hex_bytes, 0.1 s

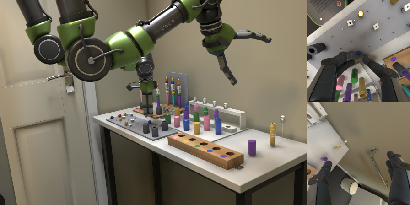R 267 116 926, 78 58 26, 61 -79 -5, 126, tips 0 -75 146, 12 74 147, -12 74 147. L -45 356 1297, 0 100 2, 2 -2 100, 16, tips 0 17 146, 12 -16 147, -12 -16 147. Base. Camera 416, -2 24 97, 100 7 0

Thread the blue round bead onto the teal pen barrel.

8008008008008008000008008008008008008008008008007FF804825800800800DE6800800800800800800800800800800800800
